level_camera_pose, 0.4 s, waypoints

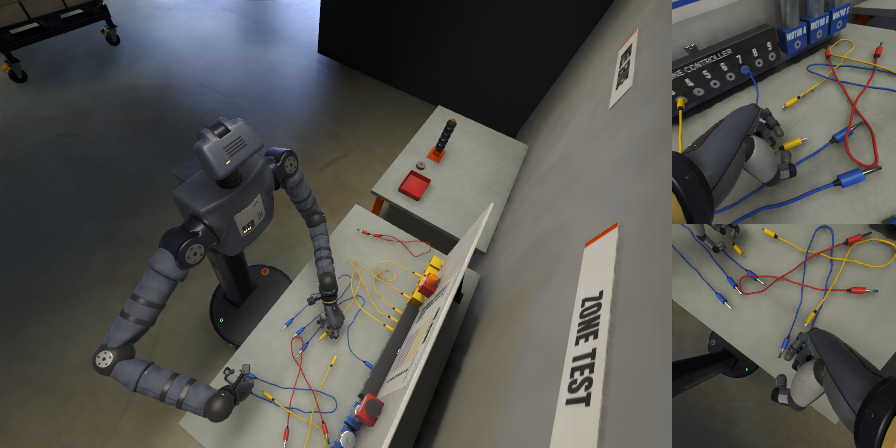R -207 1169 183, -45 64 62, 71 68 -19, 14, tips 17 27 106, 17 67 108, 7 44 74, -10 41 66, -22 39 59. L 96 1285 357, -29 91 -28, -69 0 72, 13, tips 17 -27 106, 17 -66 108, 7 -44 74, -10 -40 66, -21 -39 60. Base. Camera 1311, 9 82 57, 99 -11 0
R448792296455564562571568481014t500500500i500500500m500500500r500500500l500500500 L524821339471591472431500572013t500500500i500500500m500500500r500500500l500500500 B500500500

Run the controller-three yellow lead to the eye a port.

R448792296455564562571568481013l501500500 L524828337471591471429500571013r500500499
